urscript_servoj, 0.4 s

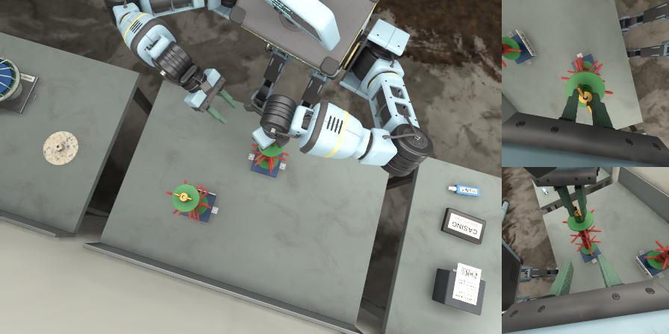R joints 128 43 -74 116 117 -63 -16, 429 -35 1095, 0 71 -71, 100 0 0, 46. L joints 147 33 -91 108 117 -96 -35, 430 116 1078, 0 0 -100, -93 37 0, 23. Torso joints 371. Camera 686 201 1960, -18 -11 -98, -53 85 0
servoj([2.2287, 0.7506, -1.2910, 2.0177, 2.0355, -1.0989, -0.2730]) # right
rq_move(148) # right
servoj([2.5699, 0.5682, -1.5836, 1.8785, 2.0387, -1.6777, -0.6129]) # left
rq_move(202) # left
set_torso([0.371])

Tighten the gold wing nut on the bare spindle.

servoj([2.5693, 0.5644, -1.5814, 1.8778, 2.0325, -1.6803, -0.6280]) # left
rq_move(90) # left
